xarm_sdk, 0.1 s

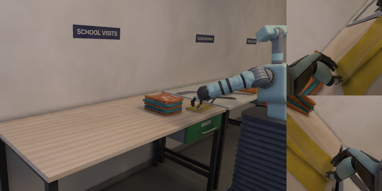R 540 -129 839, 26 1 -96, 96 3 26, 24, tips 12 21 105, 18 58 105, 4 58 106. L 528 106 839, 26 1 -97, -97 -3 -26, 24, tips 12 -21 105, 18 -57 105, 3 -58 105. Base. Camera -406 1681 1336, 67 -71 -24, -72 -69 5
right.set_servo_cartesian([539.6, -128.6, 839.4, 164.8, 0.1, 91.8])
right.set_gripper_position(255)
right.move_thumb(12.4, 20.9, 104.8)
right.move_index(17.7, 57.5, 105.3)
right.move_middle(3.6, 57.8, 105.5)
left.set_servo_cartesian([528.5, 106.4, 838.7, -165.0, 0.1, -88.2])
left.set_gripper_position(257)
left.move_thumb(12.4, -20.7, 104.8)
left.move_index(17.6, -57.5, 105.3)
left.move_middle(3.1, -57.9, 105.3)
base.move(0.0, 0.0, 0.0)

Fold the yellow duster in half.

right.set_servo_cartesian([544.6, -128.4, 847.1, 170.8, -0.1, 91.8])
right.set_gripper_position(256)
right.move_thumb(12.3, 20.1, 105.0)
right.move_index(17.7, 57.5, 105.6)
right.move_middle(3.7, 57.6, 105.4)
left.set_servo_cartesian([532.9, 106.5, 846.3, -170.9, 0.1, -88.2])
left.set_gripper_position(261)
left.move_thumb(12.3, -20.6, 104.8)
left.move_index(17.7, -57.6, 105.5)
left.move_middle(3.2, -57.4, 105.4)
base.move(0.0, 0.1, 0.0)
